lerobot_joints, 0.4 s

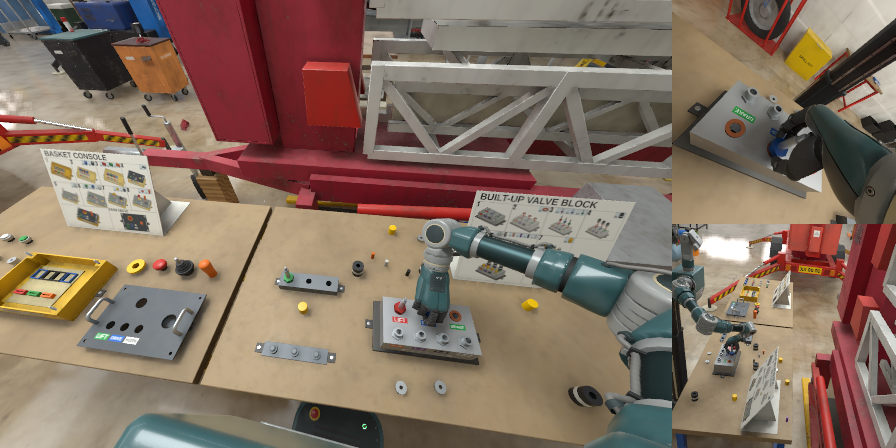R joints 74 45 -101 93 105 -95 -133, 393 -189 91, -3 0 -100, -100 -2 3, 28, tips 14 23 124, 24 66 125, 6 66 125, -10 40 66, -21 39 60. Torso joints 830. Base. Camera 131 11 698, 64 13 -76, 19 -98 0
{"j1.pos": 73.8, "j2.pos": 44.7, "j3.pos": -101.1, "j4.pos": 93.3, "j5.pos": 105.5, "j6.pos": -94.9, "j7.pos": -133.2, "grip.pos": 29, "thumb_x.pos": 14.5, "thumb_y.pos": 23.4, "thumb_z.pos": 124.1, "index_x.pos": 24.0, "index_y.pos": 65.9, "index_z.pos": 125.3, "middle_x.pos": 6.4, "middle_y.pos": 66.1, "middle_z.pos": 124.8, "ring_x.pos": -9.5, "ring_y.pos": 40.4, "ring_z.pos": 65.9, "little_x.pos": -20.9, "little_y.pos": 38.6, "little_z.pos": 59.9, "t1.pos": 829.8, "forward.pos": 0.0, "left.pos": 0.0, "turn_left.pos": 0.0}

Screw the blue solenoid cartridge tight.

{"j1.pos": 66.9, "j2.pos": 58.1, "j3.pos": -92.8, "j4.pos": 96.3, "j5.pos": 115.5, "j6.pos": -73.8, "j7.pos": -102.6, "grip.pos": 7, "thumb_x.pos": 17.7, "thumb_y.pos": 53.1, "thumb_z.pos": 114.0, "index_x.pos": 21.5, "index_y.pos": 52.0, "index_z.pos": 121.0, "middle_x.pos": 5.5, "middle_y.pos": 54.5, "middle_z.pos": 119.6, "ring_x.pos": -9.5, "ring_y.pos": 40.4, "ring_z.pos": 61.7, "little_x.pos": -20.1, "little_y.pos": 39.2, "little_z.pos": 55.6, "t1.pos": 829.8, "forward.pos": -0.1, "left.pos": -0.1, "turn_left.pos": 0.0}
